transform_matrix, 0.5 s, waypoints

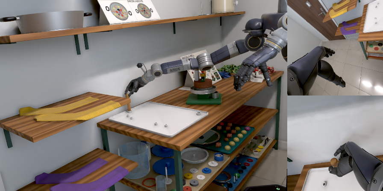R 820 -351 132, 63 32 -71, 46 -89 0, 25, tips 15 19 124, 15 74 125, 6 44 74, -10 40 66, -21 39 60. L 322 351 308, 0 0 -100, -100 0 0, 96, tips 15 12 123, 21 -106 124, 4 -106 125, -13 -107 122, -28 -104 102. Base. Camera 708 1270 567, 1 -96 -27, -100 2 -9
right matrix: 0.630 0.459 0.626 0.820 0.325 -0.888 0.324 -0.351 0.705 -0.001 -0.709 0.132; gripper: 0.025; thumb: 0.015 0.019 0.124; index: 0.015 0.074 0.125; middle: 0.006 0.044 0.074; ring: -0.010 0.040 0.066; little: -0.021 0.039 0.060
left matrix: 0.000 -1.000 -0.003 0.322 -1.000 0.000 -0.002 0.351 0.002 0.003 -1.000 0.308; gripper: 0.096; thumb: 0.015 0.012 0.123; index: 0.021 -0.106 0.124; middle: 0.004 -0.106 0.125; ring: -0.013 -0.107 0.122; little: -0.028 -0.104 0.102
base: 0.000 0.000 0.000

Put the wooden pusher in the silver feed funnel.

right matrix: 0.631 0.458 0.626 0.819 0.325 -0.889 0.324 -0.351 0.705 -0.001 -0.710 0.122; gripper: 0.019; thumb: 0.015 0.024 0.124; index: 0.015 0.071 0.125
left matrix: 0.000 -1.000 -0.003 0.322 -1.000 0.000 -0.003 0.351 0.003 0.003 -1.000 0.308
